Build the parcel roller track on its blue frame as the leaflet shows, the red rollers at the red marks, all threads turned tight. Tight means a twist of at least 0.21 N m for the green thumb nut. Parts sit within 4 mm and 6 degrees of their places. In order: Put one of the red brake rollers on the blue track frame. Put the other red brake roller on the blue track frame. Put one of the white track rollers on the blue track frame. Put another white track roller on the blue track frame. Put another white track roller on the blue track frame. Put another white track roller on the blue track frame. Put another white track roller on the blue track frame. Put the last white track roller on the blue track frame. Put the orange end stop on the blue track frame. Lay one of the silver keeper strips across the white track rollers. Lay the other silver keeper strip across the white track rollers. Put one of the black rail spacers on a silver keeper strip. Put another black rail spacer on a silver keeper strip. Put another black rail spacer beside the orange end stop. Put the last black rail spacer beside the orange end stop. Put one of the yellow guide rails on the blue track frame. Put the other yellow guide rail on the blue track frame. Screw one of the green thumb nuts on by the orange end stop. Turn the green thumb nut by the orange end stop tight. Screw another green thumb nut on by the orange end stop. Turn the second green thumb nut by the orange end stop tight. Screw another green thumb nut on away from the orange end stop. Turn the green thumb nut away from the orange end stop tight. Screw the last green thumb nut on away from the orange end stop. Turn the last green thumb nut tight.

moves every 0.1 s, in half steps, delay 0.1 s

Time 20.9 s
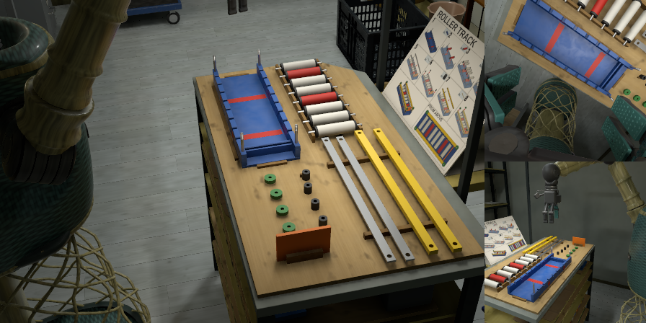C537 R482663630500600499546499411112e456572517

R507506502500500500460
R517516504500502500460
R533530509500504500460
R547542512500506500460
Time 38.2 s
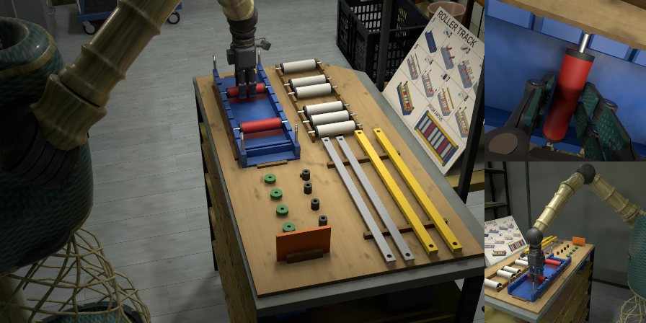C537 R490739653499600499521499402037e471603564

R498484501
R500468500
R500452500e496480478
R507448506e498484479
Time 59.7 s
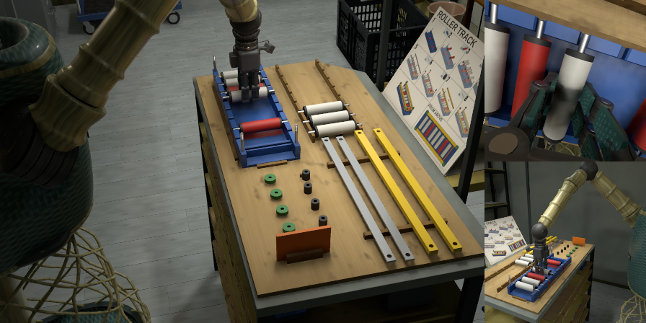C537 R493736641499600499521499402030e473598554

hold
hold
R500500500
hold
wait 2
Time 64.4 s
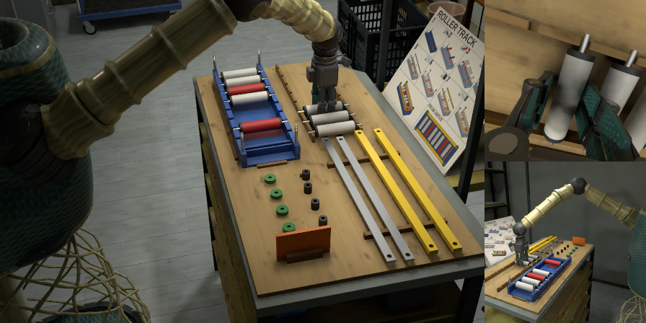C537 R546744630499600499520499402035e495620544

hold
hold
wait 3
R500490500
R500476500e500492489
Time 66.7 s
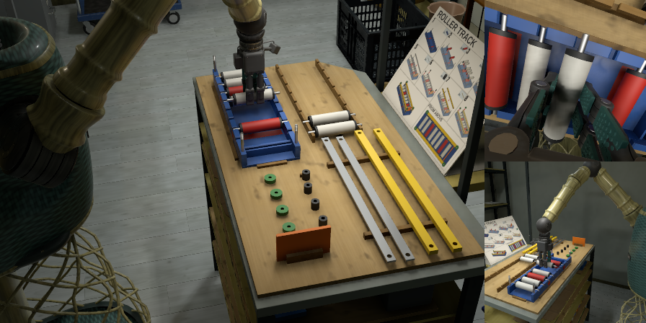C537 R496730628500600499521499402030e473592542

R500498500
hold
R498500501
R500508500
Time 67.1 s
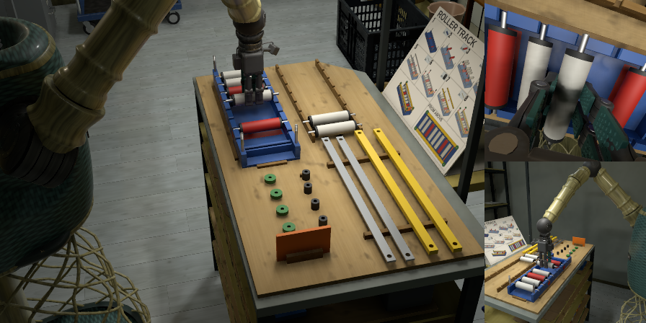C537 R495731628499600499521499402030e473592542

R500516500
R500528500
R498534501
R498530501
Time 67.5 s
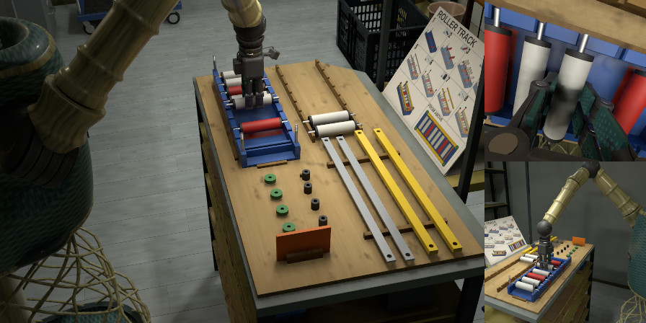C537 R496735628499600499521499402030e474593544

R498520501
hold
R500502500
hold
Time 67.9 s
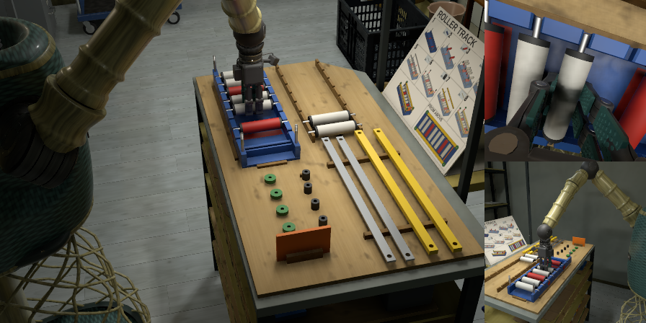C537 R495739628499600499521499402030e475595547

hold
R500500500500500500510
R500500500500500500507
hold
hold
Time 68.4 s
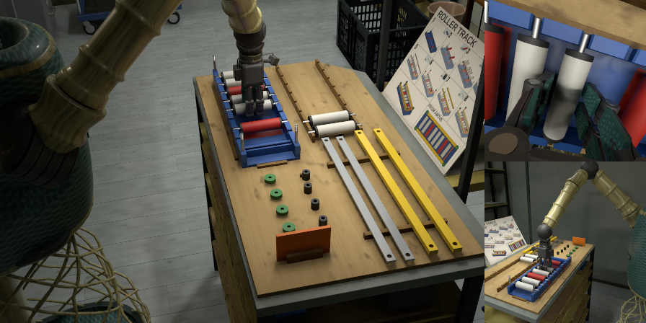C537 R495739628499600499521499402037e475595547

R500494500e503500492
R500486500e502496489
R499470498e496488484
R497454499e489480478
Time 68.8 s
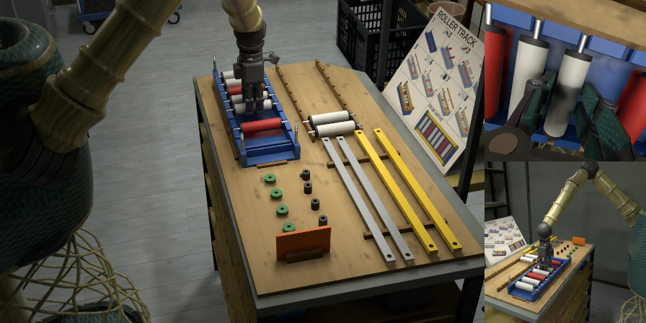C537 R496737628499600499521499402037e475595546

R504450499e490480474
R518458497e499488475
R540472493500500500504e511500474
R563482486e523512472
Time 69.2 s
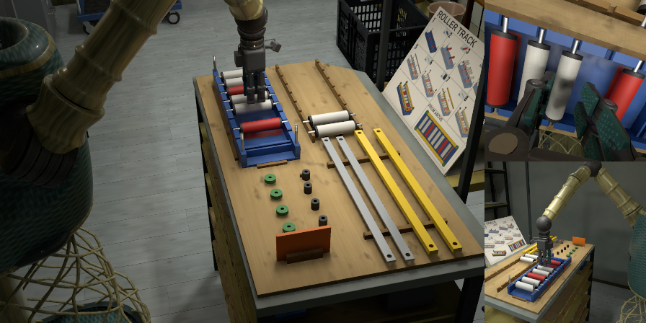C537 R500727628500600499521499402041e474592539

R581494482e535524474
R595500480
R600508481
R602512480
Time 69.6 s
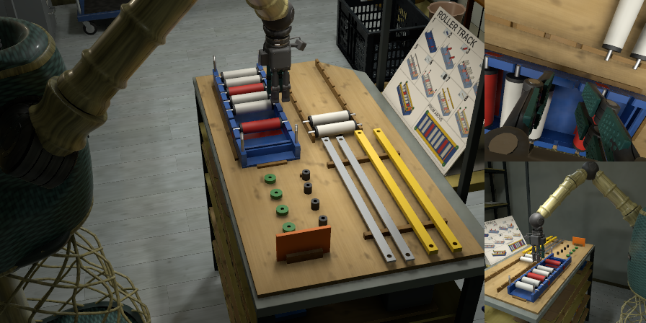C537 R519727623499600499521499402041e483598534

R599516479e543544483
R597518480
R591520480
R575518484
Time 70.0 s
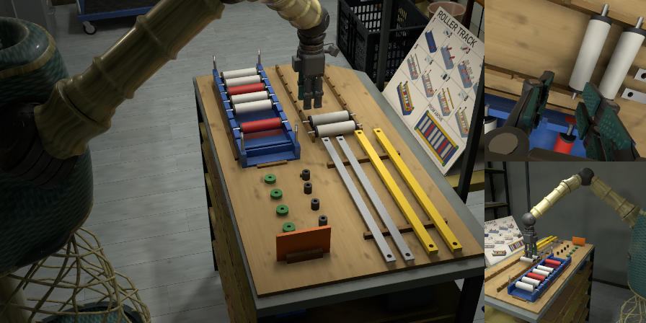C537 R540731619499600499521499402041e491608531

R554514490
R534510493
R516508498
R504502500
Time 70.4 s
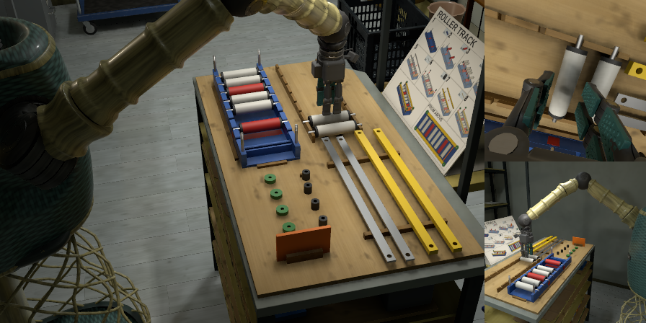C537 R549733617499600499521499402041e494612530

R499498503
hold
hold
R498510501
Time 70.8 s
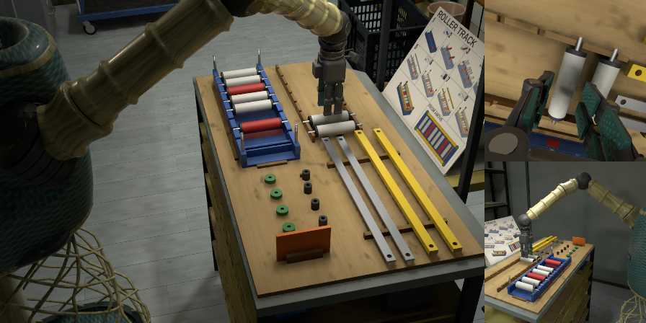C537 R549733617499600499521499402041e494612531

R498520501e507512502
R498534501e510518505
R498542501e512520508
R498540501e510518509
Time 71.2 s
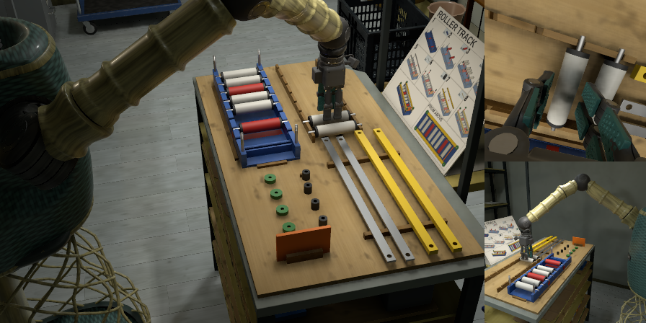C537 R549740617499600499521499402041e496615532

R501526502e505512507
R500512500e501506504
Re500502500
hold
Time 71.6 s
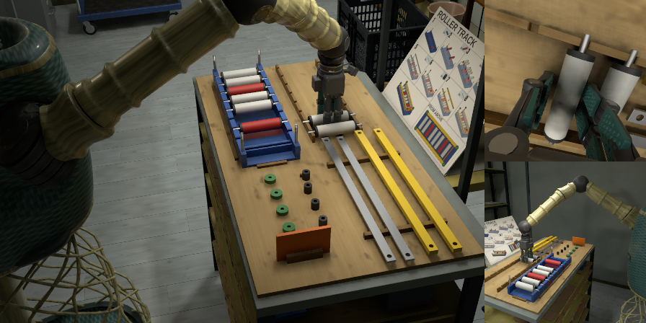C537 R549744617499600499521499402041e497617533

R500498500500500500460
R498498501500500500460
R498500501500500500460
hold
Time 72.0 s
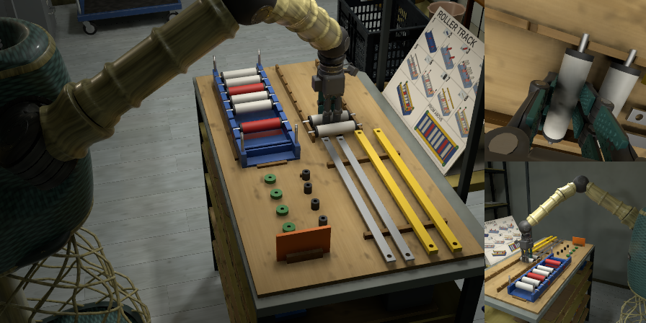C537 R549743617499600499521499402030e497617533

hold
hold
R501490502
R501476502
R498458501
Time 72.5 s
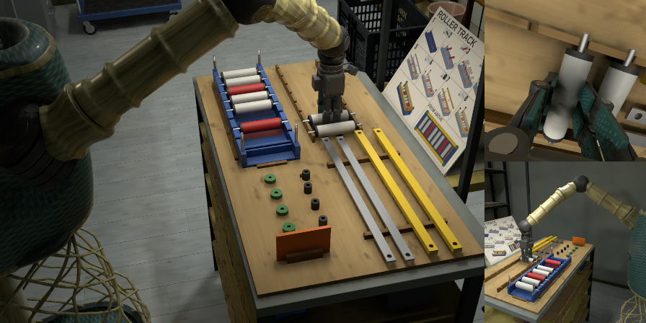C537 R549742617499600499521499402030e497617533

R493448498
R476450499e483468483
R452460499e479462485
R428468498e470452488
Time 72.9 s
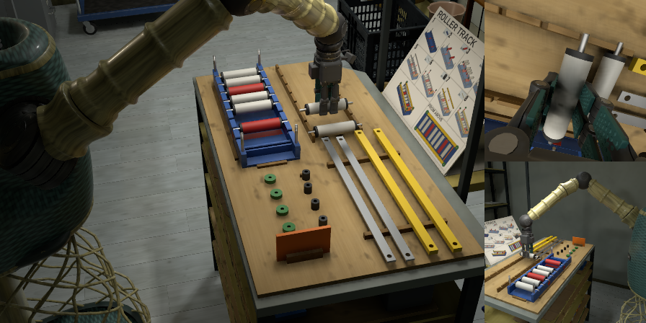C537 R543732617500600499521499402030e493609530

R407476497e462448491
R394484498e460450496
R392490499e460452501
R392496497e458456503
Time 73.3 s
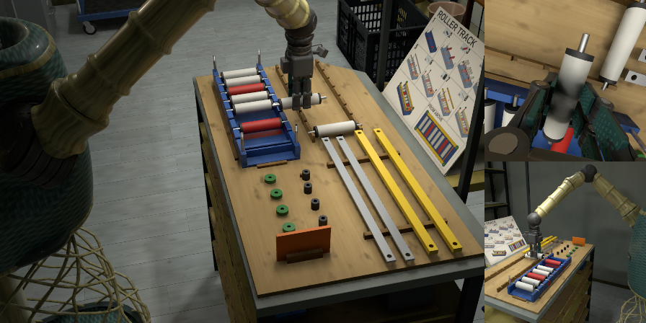C537 R522728617500600499521499402030e484597529

R393502496e460462507
R405506498e466470511
R425508499
R449510501
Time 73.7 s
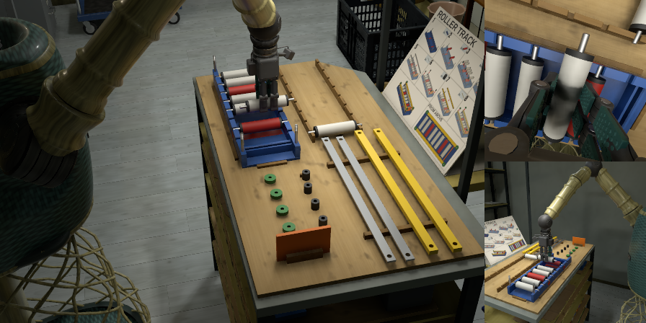C537 R502729616500600499521499402030e475590531

R471510503
R487506501
hold
hold
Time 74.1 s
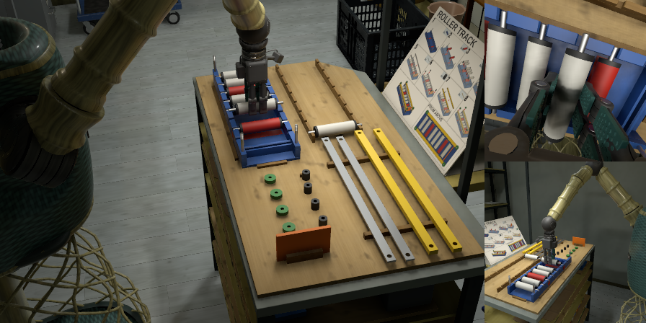C537 R498731616499600499521499402030e474589533

hold
R499508503
R499518503
R500528500
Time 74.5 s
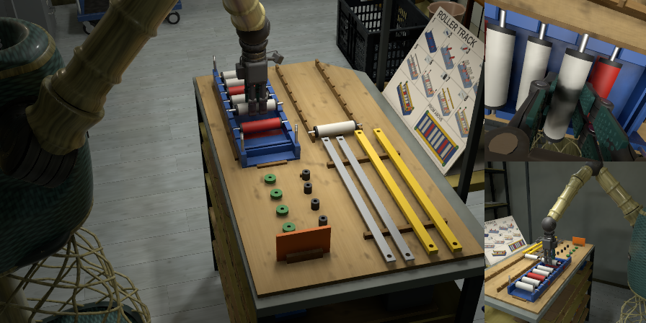C537 R498732616499600499521499402030e475590534

R500532500
R498530501
R500520500e509510507
R500510500
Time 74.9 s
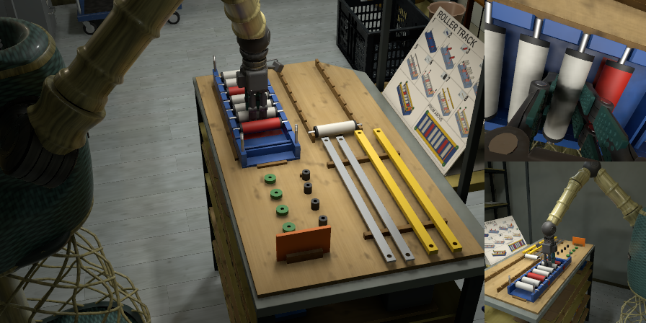C537 R498738616499600499521499402030e476593537

hold
hold
hold
R500500500500500500510
R500500500500500500507
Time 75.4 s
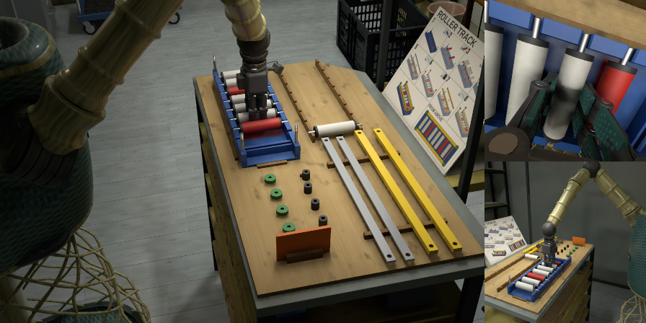C537 R498739616499600499521499402030e477593537

hold
hold
R498498501
R498490501
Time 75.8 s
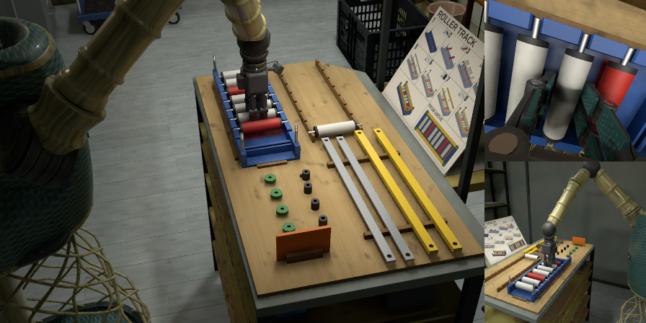C537 R498739616499600499521499402037e477593537

R500478500
R500462500
R502450499
R512454498
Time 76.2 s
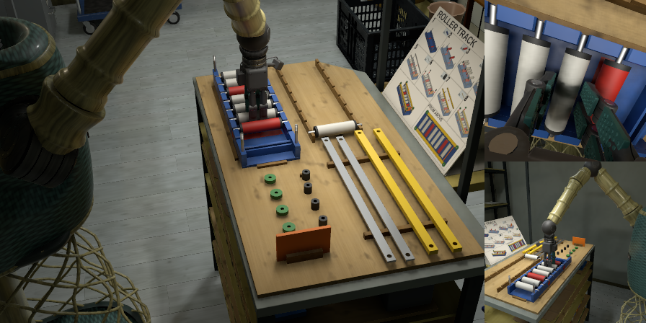C537 R498734616499600499521499402037e475591535

R528464494500500500504e507496467
R553478488e521510466
R575488484e530520467
R589496481
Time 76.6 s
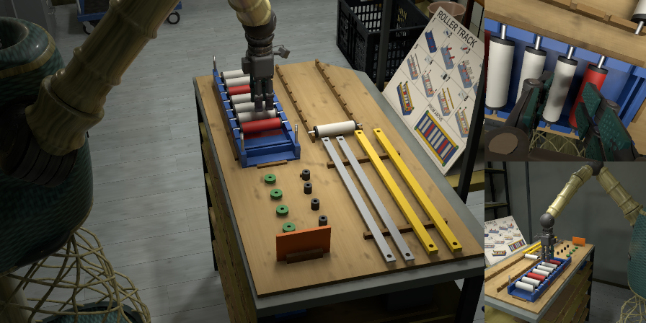C537 R506726614500600499521499402041e478591527

R597502480
R600508476
R600512476e541542480
R598516477e543546483
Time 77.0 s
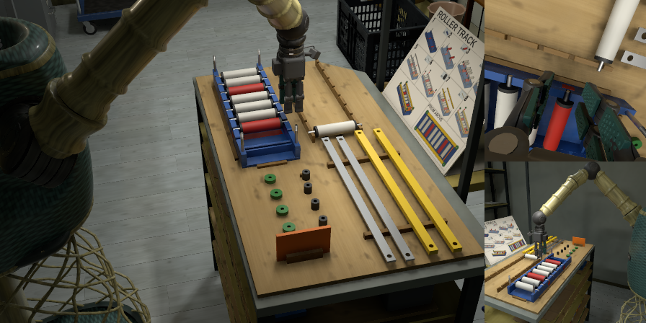C537 R527727609499600499521499402041e487599522

R596518478e538544487
R583518483
R565516486
R543512490
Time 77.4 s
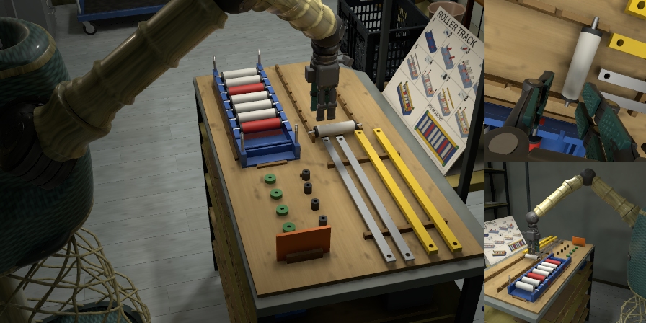C537 R547731605499600499521499402041e494608520

R526508494
R510504498
hold
R497500503
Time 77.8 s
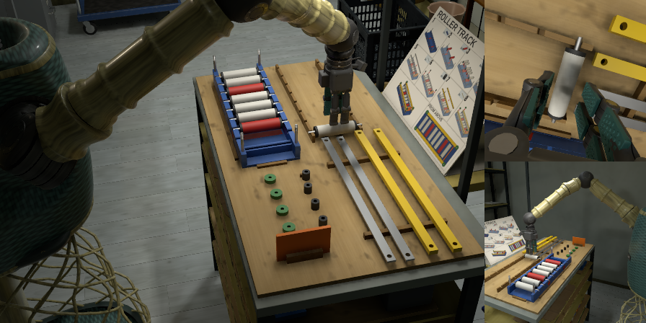C537 R552733604499600499521499402041e495610520

hold
hold
R500498500
R500504500
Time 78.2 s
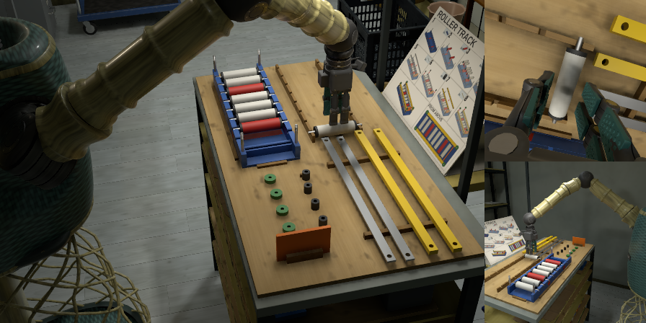C537 R551733604499600499521499402041e495610520

R500514500
R498528501
R498540501e513520506
R498542501
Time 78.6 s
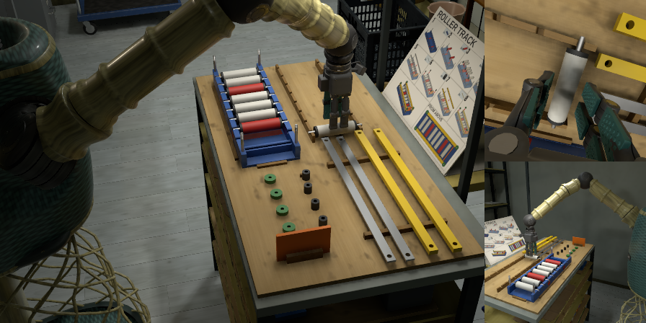C537 R551737604499600499521499402041e496611521

R500534500
R500520500
hold
hold
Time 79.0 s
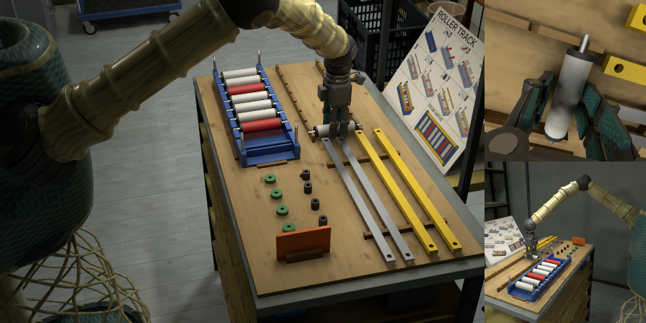C537 R551743604499600499521499402041e498615523

R500500500500500500460
R500500500500500500460
R498500501500500500463
R498498501
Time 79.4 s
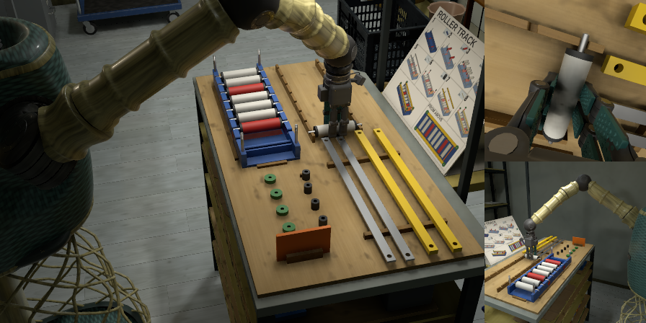C537 R551743604499600499521499402030e498615523

hold
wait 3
R501488502
R500476500
R498462501
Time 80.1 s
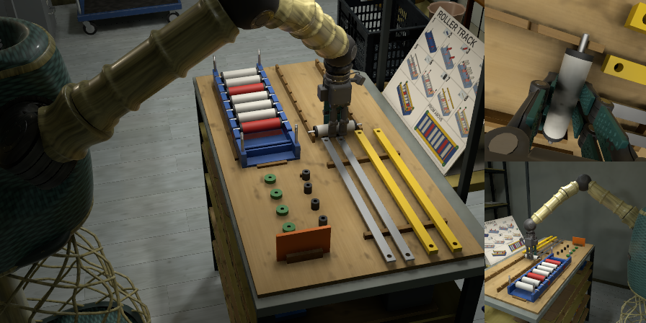C537 R552742604499600499521499402030e497613522

R493452498
R474452495497500499500e479466485
R453460488495500498500
R429468482493500498500
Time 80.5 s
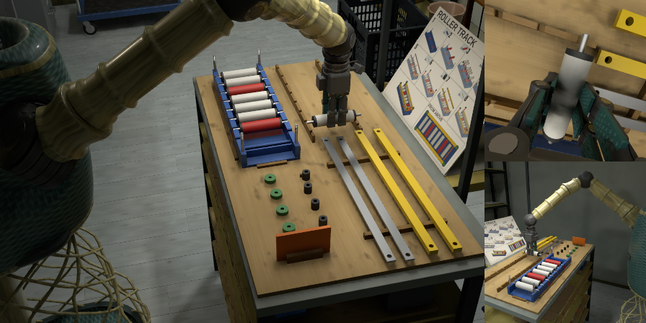C537 R548733603500600498521498402030e493606520

R410474477491500499500
R398482475489500500500e451444502
R396488476489500500500e452448504
R398494475489500500500e452452510
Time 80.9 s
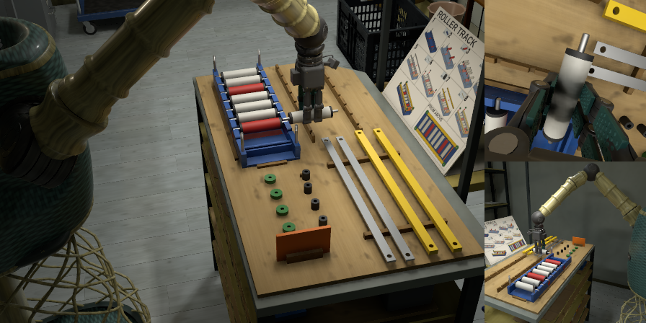C537 R528728598502600492521492403030e482593520

R399498477489500500500e453456516
R409502481491500499500e458464518
R427506483492500501500e466474517
R451510489494500500500e480488516
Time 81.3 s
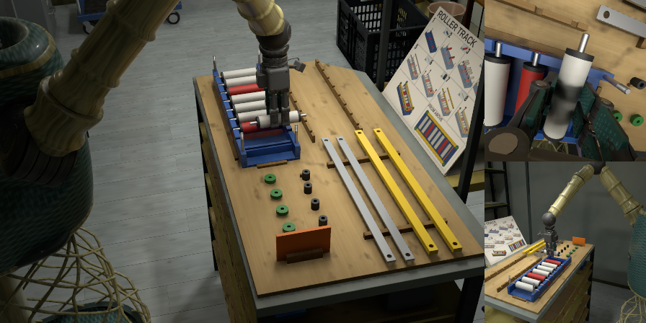C537 R510727594503599486521486403030e474586522

R474510495e492496512
R489506498
hold
hold
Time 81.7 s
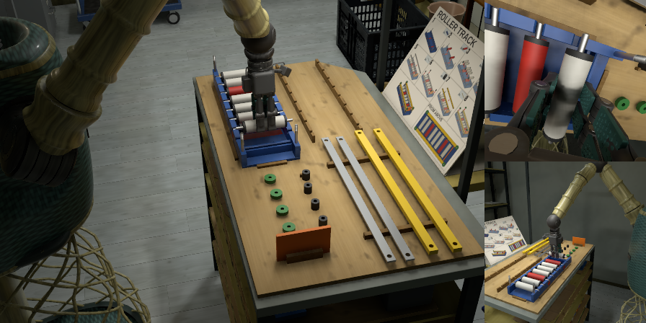C537 R503729592503599483521483404030e471584525

hold
R500508500496500500500
R498518501493500498500
R498530501
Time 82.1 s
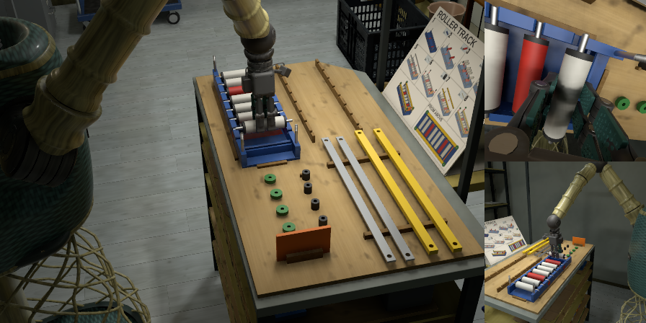C537 R503731592503598481521481404030e471585528

R498538501497500499500
R500534500
R501522502
R498508501
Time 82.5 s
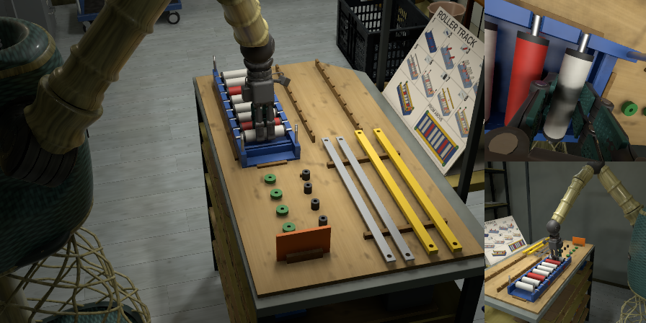C537 R503738592504598479521479404030e472588533

R497502499
hold
hold
R500500500500500500510
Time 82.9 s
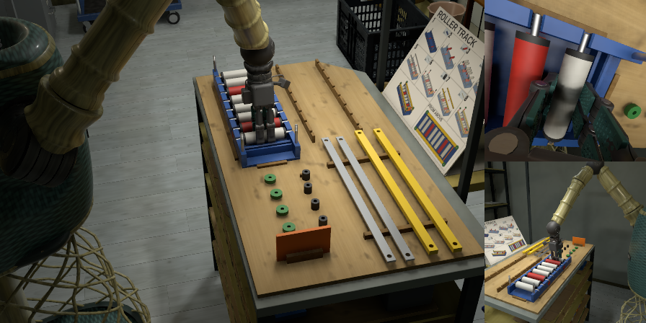C537 R503738592504598480520479404030e473588534

R500500500500500500507
hold
hold
R499498503
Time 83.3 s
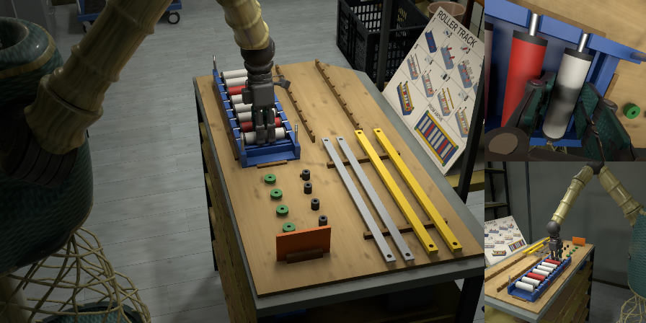C537 R503738592504598480521479404037e473588533

R499490503
R499478503e496494484
R498460501e492486473
R501446497e484478465
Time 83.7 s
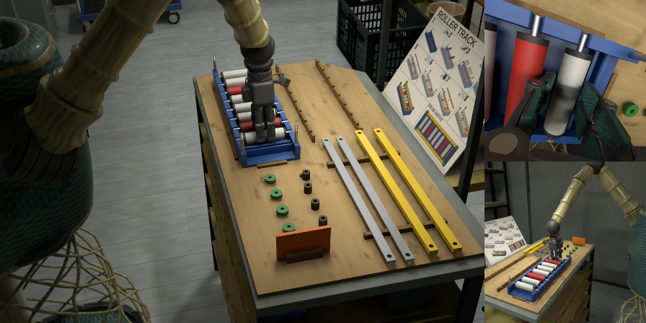C537 R503735592504598479521479404037e471586530

R502442484e483474457
R507446467503500501492
R511456440
R515466417504500500500
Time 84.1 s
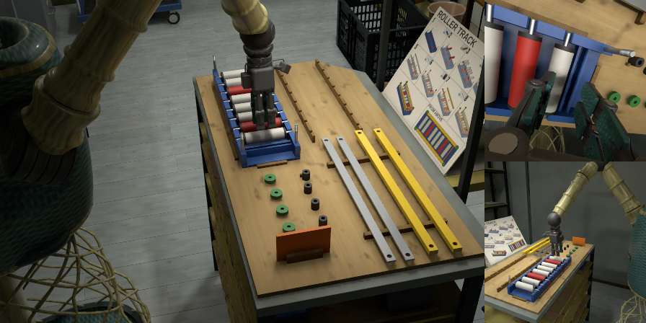C537 R504723587503598481521481404029e468580518

R518474403504500500500e490486397
R519482398504500500500e494494391
R520490396505500502500e492498391
R520494396505500502500e489502395
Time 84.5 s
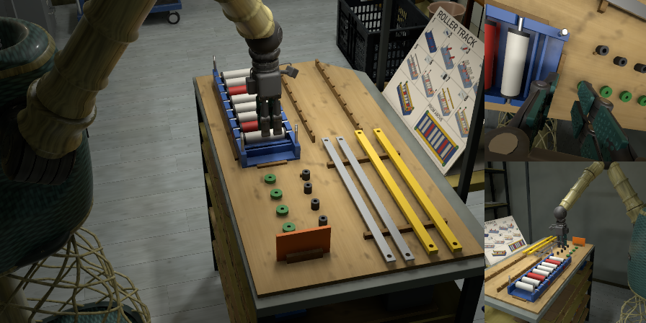C537 R508718566503599485521485403029e466578494

R520496396504500500500e486506396
R519498394504500500500e484510397
R521502393504500500500e482514398
R520504391503500501500e479518397
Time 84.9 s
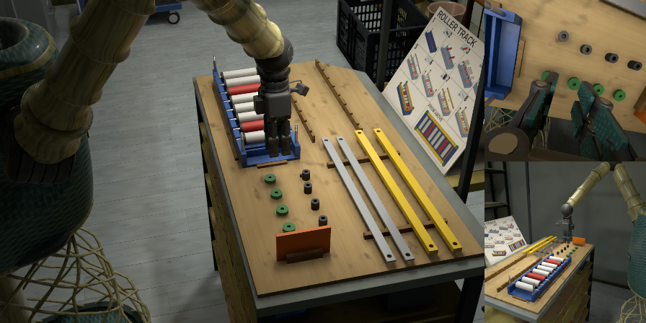C537 R512718543502599490521490403029e462581470

R521504393503500501500e476522400
R522504397504500500500e474524405
R522506395504500500500e470528406
R521508398503500501500e468530412
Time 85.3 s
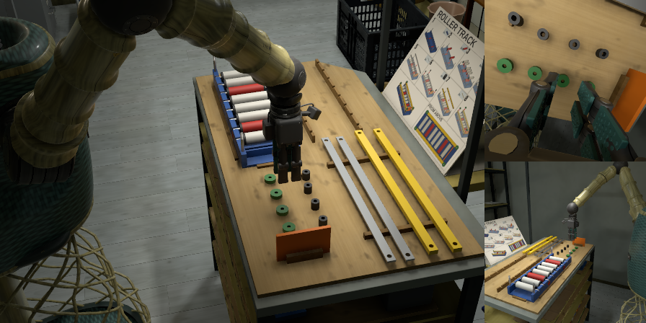C537 R516719520501600494521494402029e457587447

R519508409502500499500e469520437
R515508423502500499500e467476502
R514508430502500499500e469442557
R514506430500502500500e475440574
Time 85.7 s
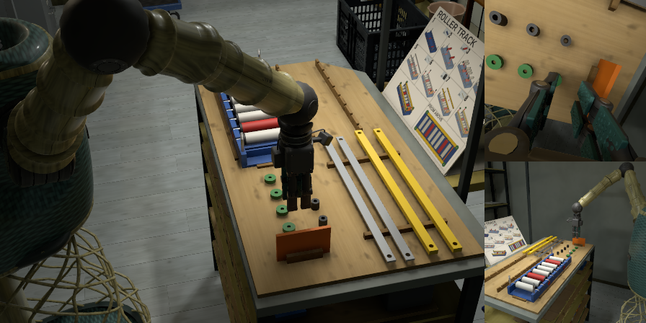C537 R520722501500600498522498402029e450584444

R512506436500502500500e483462551
R508508454502500499500e494486524
R507512467e500496511
hold
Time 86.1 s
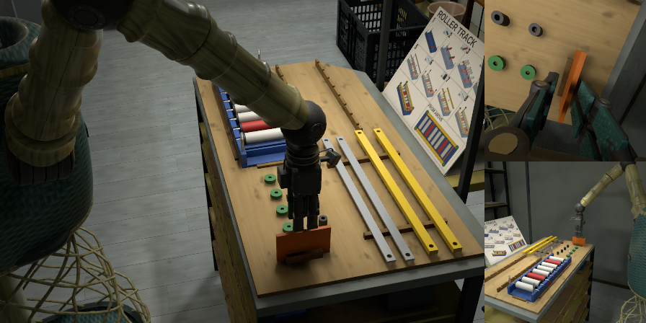C537 R522723490500600499521499402029e447580450

hold
R498496505
R499498503
R500502500
